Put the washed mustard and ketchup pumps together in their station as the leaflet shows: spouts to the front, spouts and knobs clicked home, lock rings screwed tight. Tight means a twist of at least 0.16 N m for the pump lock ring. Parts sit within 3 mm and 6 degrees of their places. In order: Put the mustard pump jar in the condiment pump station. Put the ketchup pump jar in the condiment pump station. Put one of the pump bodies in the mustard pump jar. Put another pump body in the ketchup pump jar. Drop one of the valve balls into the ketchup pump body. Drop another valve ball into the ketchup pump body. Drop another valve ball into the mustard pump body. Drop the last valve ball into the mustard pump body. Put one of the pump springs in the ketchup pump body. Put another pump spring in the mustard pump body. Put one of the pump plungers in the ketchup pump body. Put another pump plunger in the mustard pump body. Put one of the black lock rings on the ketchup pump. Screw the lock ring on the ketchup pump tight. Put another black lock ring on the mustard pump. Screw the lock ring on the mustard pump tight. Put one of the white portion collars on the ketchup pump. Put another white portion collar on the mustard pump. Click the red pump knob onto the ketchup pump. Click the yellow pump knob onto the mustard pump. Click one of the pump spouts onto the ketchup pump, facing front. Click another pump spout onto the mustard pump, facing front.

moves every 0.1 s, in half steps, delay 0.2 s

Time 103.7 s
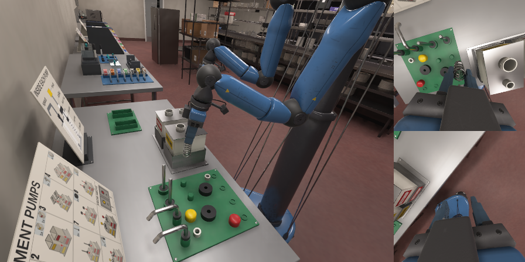C531 R515595527484599504521499598054e595569506 L500596398480598500503500600029e586566400

L476452588503518499500
L478462585502516501500
L481474576500514500500
L486496553500510500500
L490514527500506500500
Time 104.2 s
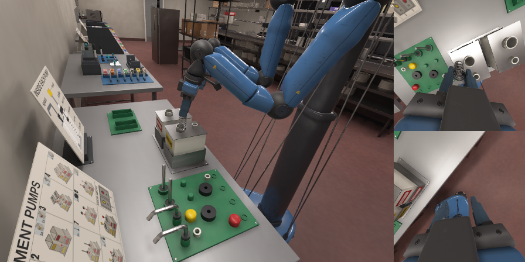C531 R515595527484599504521499598054e595569506 L494584422480598503519500598029e575562407

L497514508
hold
L501500498502500501500
hold
hold
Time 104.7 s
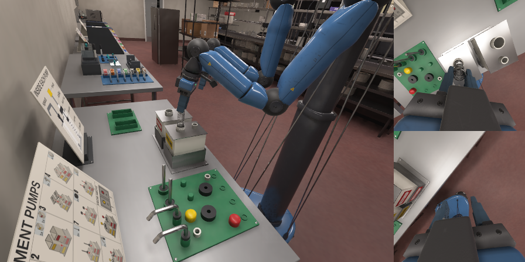C531 R515595527484599504521499598054e595569506 L493586427481598504523500597029e575562408

hold
hold
L500508500
L500516500
L503518499
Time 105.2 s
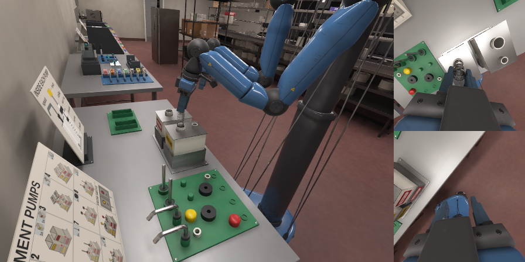C531 R515595527484599504521499598054e595569506 L492586427480598505523500597029e575562408

L503518499
L500528500
L500540500
L500548500
L500548500
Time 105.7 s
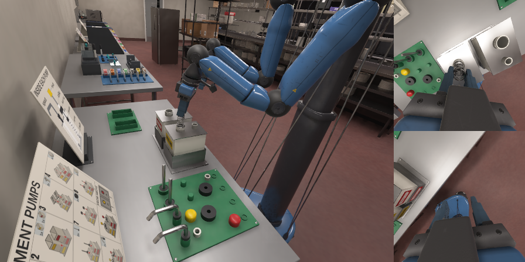C531 R515595527484599504521499598054e595569506 L493593427480598505523500597029e578563408

L500538500
L500526500
L500512500
hold
hold
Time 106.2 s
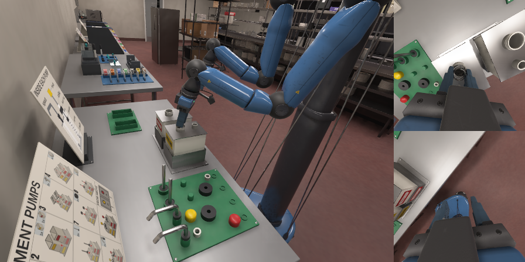C531 R515595527484599504521499598054e595569506 L492603427480598505523500597029e580564407

L503500499500500500510
hold
hold
hold
hold
hold
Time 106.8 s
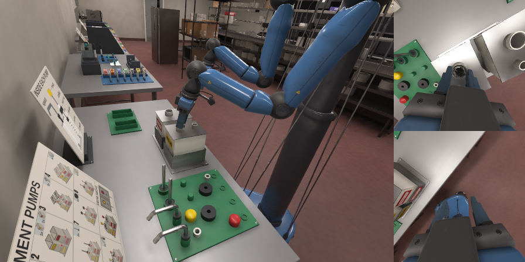C531 R515595527484599504521499598054e595569506 L493603427480598505523500597039e580564407

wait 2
L499482497500498500500
L497464489500496500500
L492464464500490500500
L487478438500484500500
L483492417501480503500
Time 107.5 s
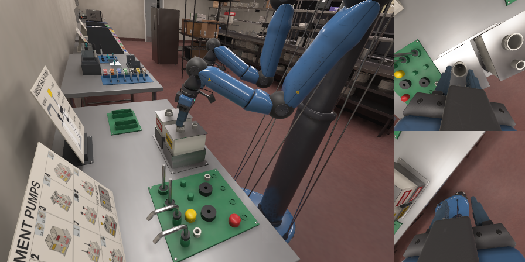C531 R515595527484599504521499598054e595569506 L492599425480598504520500598039e579563406

L482504404501478503500
L482514400501478503500
L481518401498478503500
L480522403498478503500
L481526406498478503500
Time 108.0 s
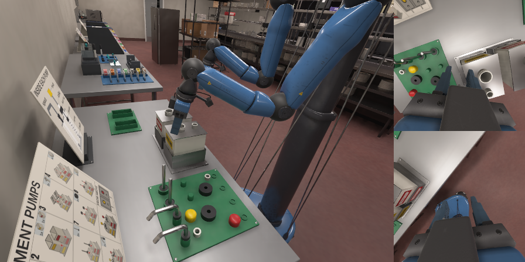C531 R515595527484599504521499598054e595569506 L488599401478598501501499600039e577563400

L484534412499480502500
L485540425499482502500
L492540453499486502500
L497538479499492502500
L500524496499496502500
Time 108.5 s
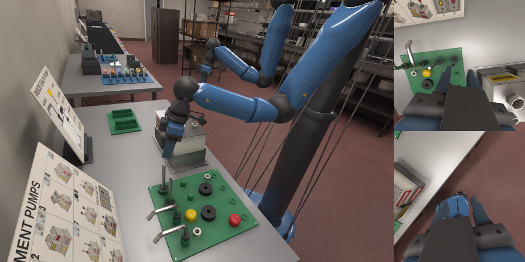C531 R515595527484599504521499598054e595569506 L483608378476597496482500598039e575562394

hold
hold
hold
hold
hold
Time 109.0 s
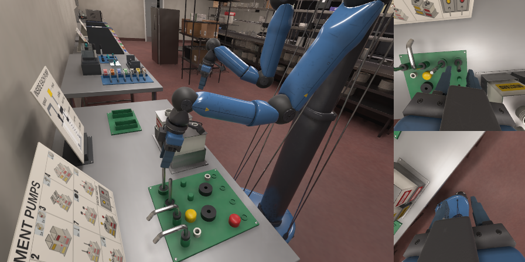C531 R515595527484599504521499598054e595569506 L483612376476597495480500598039e575562394

hold
L500516500500500500494
L500532500
L498536499
L498532499
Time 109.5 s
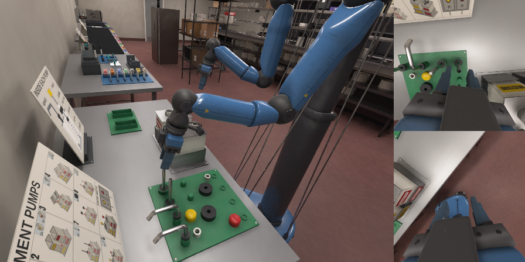C531 R515595527484599504521499598054e595569506 L483616376476597495480500598039e575562394

L500520500
hold
hold
hold
hold
hold
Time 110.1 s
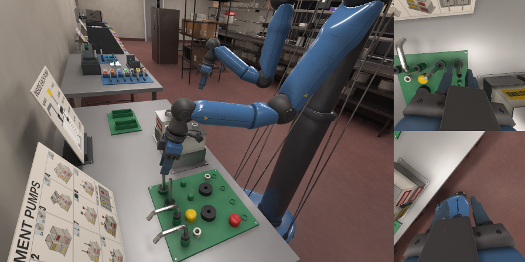C531 R515595527484599504521499598054e595569506 L483620376476597495480500598033e575562394

L500500500500500500468
hold
hold
hold
hold
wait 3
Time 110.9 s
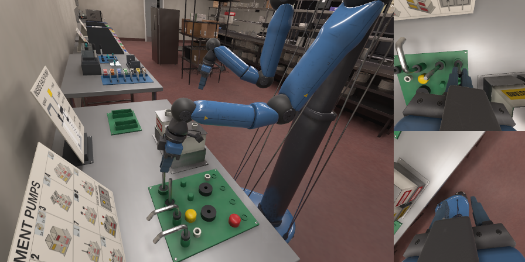C531 R515595527484599504521499598054e595569506 L483620376476597495480500598011e575562394

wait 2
L500478500
L499454502
L495438516500506500500
L489432533500512500500
L480434556500516500500
L474440576500518500500
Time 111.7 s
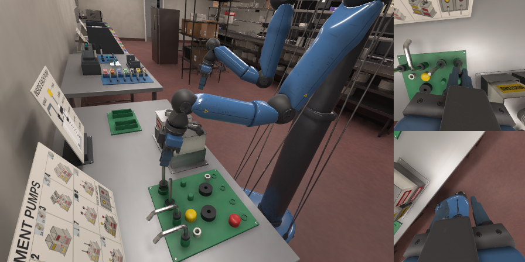C531 R515595527484599504521499598054e595569506 L482610379476597496483500598011e574562395

L469446587500518500500
L468450589500518500500
L467454590500520500500
L469456591502520501500
L472456594502518501500
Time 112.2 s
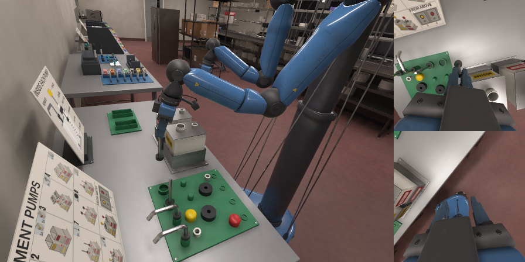C531 R515595527484599504521499598054e595569506 L474595400475597499499501600011e565558401

L477456594500518500500
L483456595500520500500
L489454597500520500500
L498456598500520500500
L510456598502520501500
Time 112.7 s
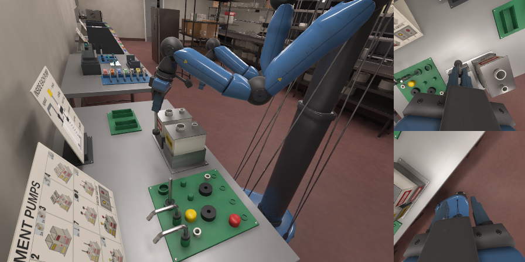C531 R515595527484599504521499598054e595569506 L468583426476597504518500598011e556551411

L524458595502518501500
L531462590500518500500
L533476584500518500500
L528490572501514498500
L519510545501510498500
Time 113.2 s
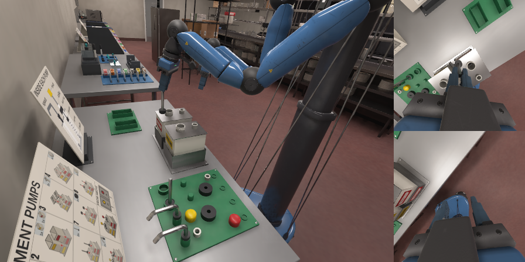C531 R515595527484599504521499598054e595569506 L472572452477597508535501594011e555548422

L509526520502506501500
L503522507502504501500
hold
L501498498
hold
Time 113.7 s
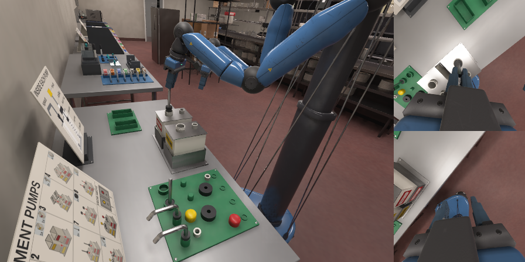C531 R515595527484599504521499598054e595569506 L476576461477597511542500591011e557549424

hold
hold
hold
L501506498
L501514498
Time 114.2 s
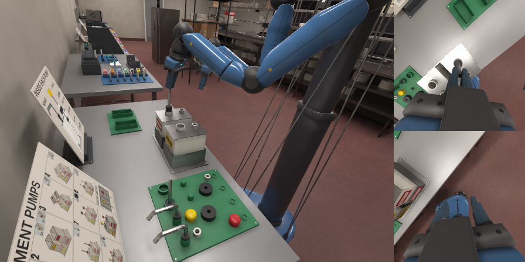C531 R515595527484599504521499598054e595569506 L476576461477597511542500591011e557549424

L503518499
L502518501
L500524500
L500532500
L500540500
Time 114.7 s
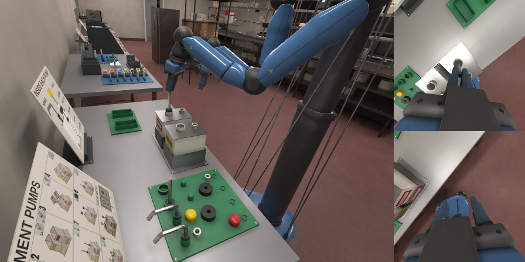C531 R515595527484599504521499598054e595569506 L476580461477597511542500591011e558550423

L501544498
L501538498
L500526500
hold
L502502501
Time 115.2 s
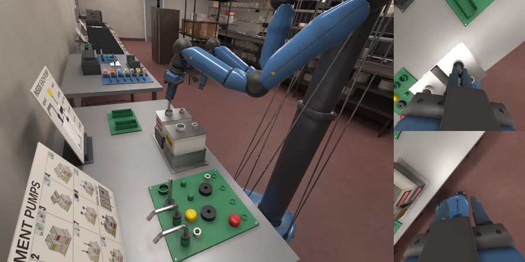C531 R515595527484599504521499598054e595569506 L476591461478597511542500591011e560552422

hold
hold
L500500500500500500513
hold
hold
hold
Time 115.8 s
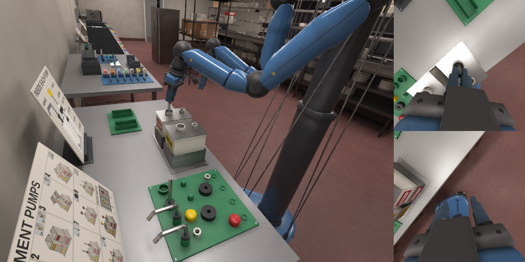C531 R515595527484599504521499598054e595569506 L476592461477597511542500591011e560552422

hold
hold
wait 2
L501478498500500500508
L502456497500498500500
L502448485500496500500
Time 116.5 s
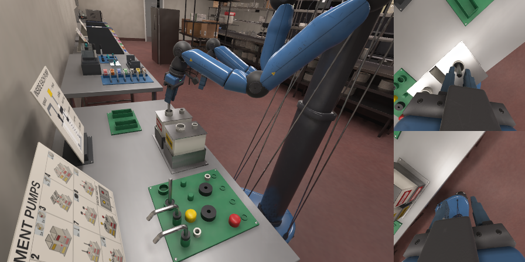C531 R515595527484599504521499598054e595569506 L476592461478597511542500591024e560552422

L505454465500492500500
L510470435501488503500
L514488410501486503500
L515502396501484503500
L514508394501482503500
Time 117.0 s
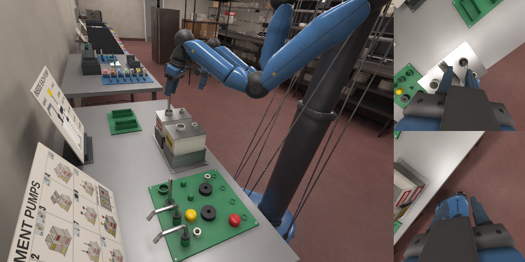C531 R515595528484599504521500598054e595569506 L478581450475596509535500594032e562554417

L516512395499482502500
L515514396499482502500
L514516398499484502500
L515516396501484503500
L516516395501482503500
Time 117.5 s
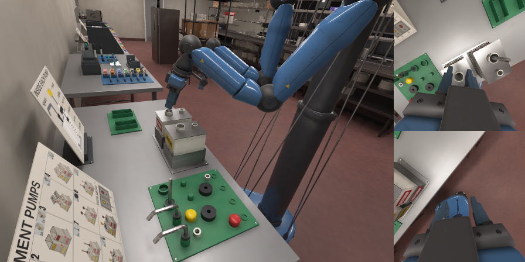C531 R515595527484599504521499598054e595569506 L482583421472596506519500598032e571560406

L515516396499482502500
L515516396499482502500
L515516396499482502500
L514522398499484502500
L515528401498484503500
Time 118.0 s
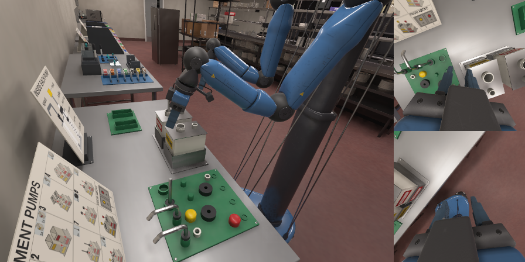C531 R515595527484599504521499598054e595569506 L486588393469595501503500600032e578563397

L515538403498482503500
L514550410499482502500
L510566426499484502500
L508574446498484503500
L505566470498488503500
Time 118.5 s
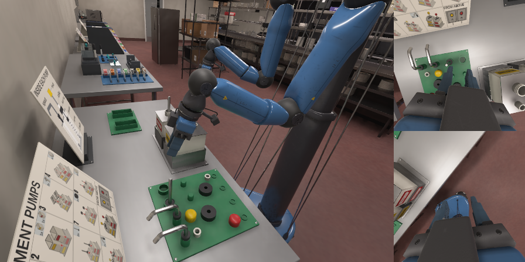C531 R515595527484599504521499598054e595569506 L490599366468595496487500599032e583564392

L502550489499494502500
L500526500
L501508503
hold
hold
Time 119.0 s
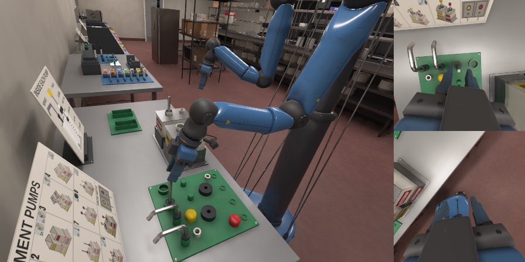C531 R515595527484599504521499598054e595569506 L490612361467594493480500598032e585565392

L500498500500498500500
hold
hold
L498516499
L498532499
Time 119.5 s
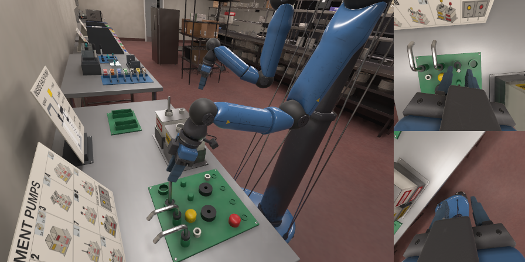C531 R515595527484599504521499598054e595569506 L491612361467594493479500598032e585565392

L500538500
L500534500
L500520500
hold
hold
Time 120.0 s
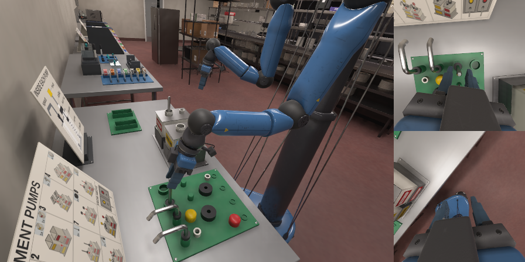C531 R515595527484599504521499598054e595569506 L490620361467594493479500598032e585565392

hold
hold
L501500498500500500468
hold
hold
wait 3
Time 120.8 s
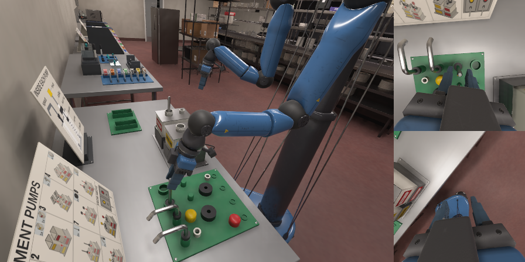C531 R515595527484599504521499598054e595569506 L490620360467594493479500598019e585565392

hold
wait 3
L500476500
L501452503500502500500
L500430512500506500500
L501418524500510500500
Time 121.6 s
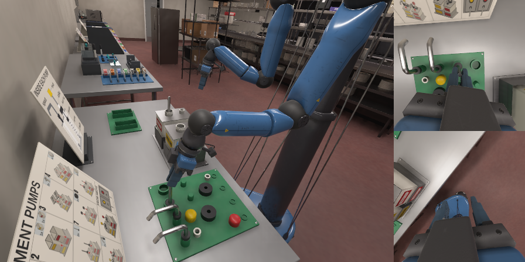C531 R515595527484599504521499598054e595569506 L490617361467594493479500598011e585565392

L500414545500514500500
L502418565500516500500
L503428582500516500500
L502436591500516500500
L502444595500518500500
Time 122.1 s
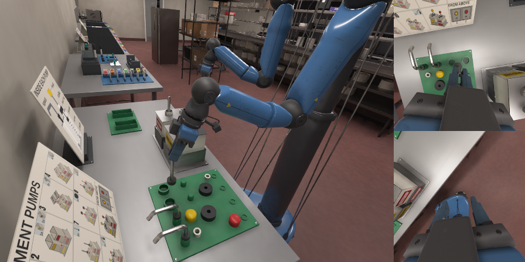C531 R515595527484599504521499598054e595569506 L491595372466594496491500600011e584565394

L503448598502518501500
L503452601502516501500
L503454601501516498500
L504458604501518498500
L502460603502518501500
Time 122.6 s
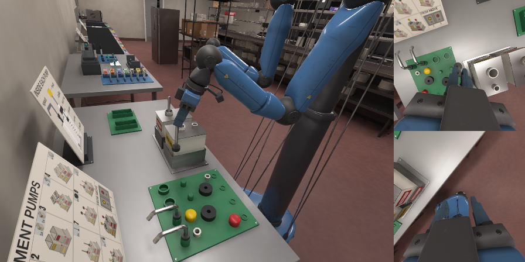C531 R515595527484599504521499598054e595569506 L492581399466594502506501600011e581564400

L502466600502516501500
L504480592501514498500
L502502565500510500500
L502518534500506500500
L503516511
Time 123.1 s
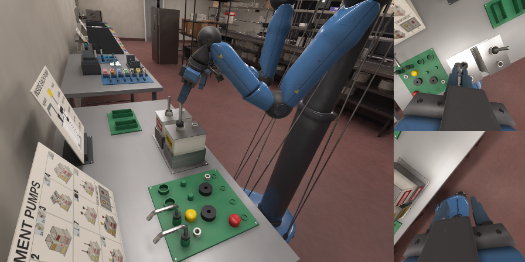C531 R515595527484599504521499598054e595569506 L492573425467594507521500598011e577563407

L502506501502502501500
hold
L500498500
hold
hold
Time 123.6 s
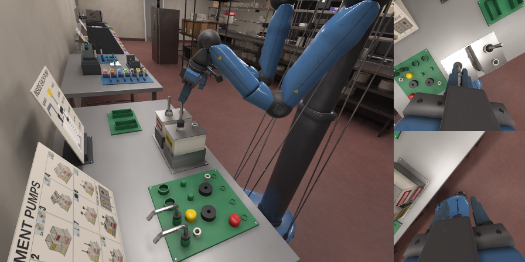C531 R515595527484599504521499598054e595569506 L493576427466594508523500597011e578563407

hold
hold
hold
L500508500
L502518501
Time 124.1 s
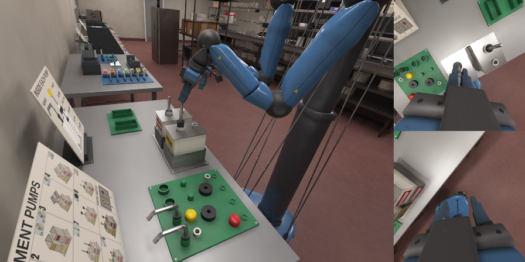C531 R515595527484599504521499598054e595569506 L492576427467594508523500597011e578563407

L502524501
L500526500
L500542500
L500556500
L501548498
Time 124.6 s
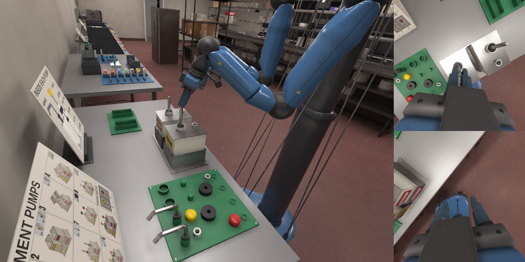C531 R515595527484599504521499598054e595569506 L492584427467594508523500597011e582564407

L503534499
L502518501
hold
hold
L500500500500500500513
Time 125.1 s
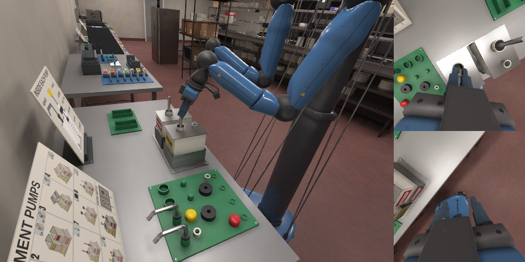C531 R515595527484599504521499598054e595569506 L493592427466594508523500597011e585565406

hold
hold
hold
hold
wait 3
L500480500500500500540
